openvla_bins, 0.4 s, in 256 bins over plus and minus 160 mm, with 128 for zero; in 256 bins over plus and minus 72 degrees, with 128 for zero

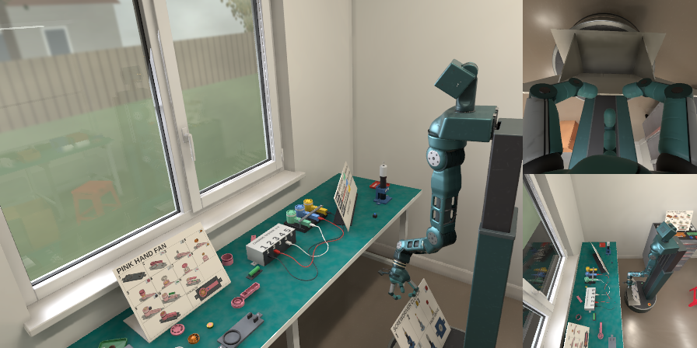R 687 588 1793, 30 93 20, 90 -35 27, 41, tips 0 -28 136, 25 14 136, -25 14 136. Base. Camera 1803, -10 -92 -37

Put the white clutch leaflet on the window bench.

127 130 127 128 130 129 70 128 128 128 128 128 128 128 128 128 128 128 128
